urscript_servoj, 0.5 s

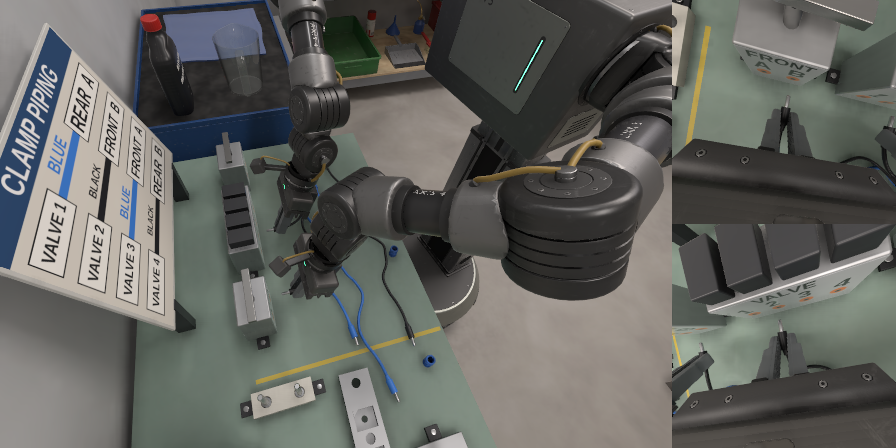R joints 101 -4 -126 88 -51 -14 16, 601 -3 63, 43 7 -90, -20 -96 -17, 11. L joints 98 19 -123 92 -48 -12 -29, 628 149 56, 37 -10 -92, -20 -98 2, 11. Torso joints 796. Camera 700 405 680, -28 -48 -83, -89 46 4
servoj([1.7611, -0.0645, -2.1985, 1.5372, -0.8850, -0.2396, 0.2812]) # right
rq_move(229) # right
servoj([1.7176, 0.3293, -2.1481, 1.6095, -0.8308, -0.2151, -0.5021]) # left
rq_move(229) # left
set_torso([0.796])

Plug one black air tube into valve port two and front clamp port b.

servoj([1.7201, -0.0584, -2.1950, 1.5107, -0.8755, -0.2691, 0.2503]) # right
rq_move(255) # right
servoj([1.7047, 0.3236, -2.1578, 1.5957, -0.8144, -0.2190, -0.5101]) # left
rq_move(255) # left
